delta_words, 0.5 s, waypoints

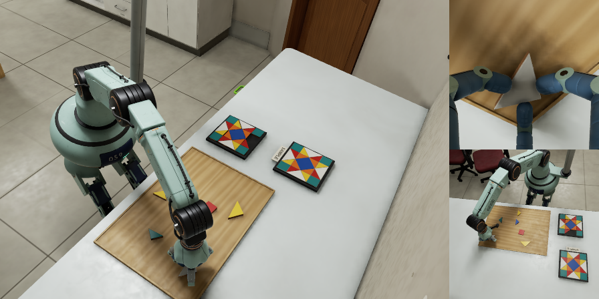R -17 1000 494, -1 100 0, 90 1 -43, 28, tips 0 -23 132, 18 11 132, -19 11 132. Base. Camera 1036, 6 72 69, 100 -8 0

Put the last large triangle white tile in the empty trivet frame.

R right 43 up 8 away 117 ccw 38 close 15t500505498i494495496m506495496 B500500500
